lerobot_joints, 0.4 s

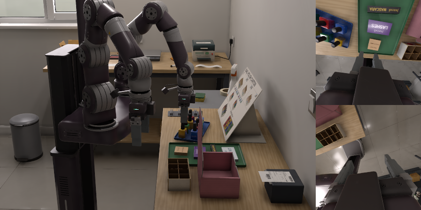R joints 41 -8 15 123 0 50 -41, 258 -359 290, 0 0 -100, 0 -100 0, 94. L joints -10 4 33 120 2 23 11, 327 140 157, -1 -1 -100, 7 -100 1, 30. Torso joints 768. Base. Camera 558 -1494 821, -20 92 -34, 98 21 -1
{"right_j1.pos": 40.7, "right_j2.pos": -7.9, "right_j3.pos": 14.8, "right_j4.pos": 123.3, "right_j5.pos": 0.0, "right_j6.pos": 49.9, "right_j7.pos": -40.8, "right_grip.pos": 100, "left_j1.pos": -9.5, "left_j2.pos": 4.1, "left_j3.pos": 32.8, "left_j4.pos": 120.3, "left_j5.pos": 2.3, "left_j6.pos": 23.0, "left_j7.pos": 11.2, "left_grip.pos": 32, "t1.pos": 768.2, "forward.pos": 0.0, "left.pos": 0.0, "turn_left.pos": 0.0}

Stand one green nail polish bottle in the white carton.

{"right_j1.pos": 40.6, "right_j2.pos": -8.0, "right_j3.pos": 14.8, "right_j4.pos": 123.3, "right_j5.pos": -0.1, "right_j6.pos": 49.9, "right_j7.pos": -40.6, "right_grip.pos": 100, "left_j1.pos": 11.5, "left_j2.pos": 5.1, "left_j3.pos": 34.2, "left_j4.pos": 120.6, "left_j5.pos": -0.2, "left_j6.pos": 20.5, "left_j7.pos": -10.1, "left_grip.pos": 32, "t1.pos": 768.2, "forward.pos": 0.0, "left.pos": 0.0, "turn_left.pos": 0.0}
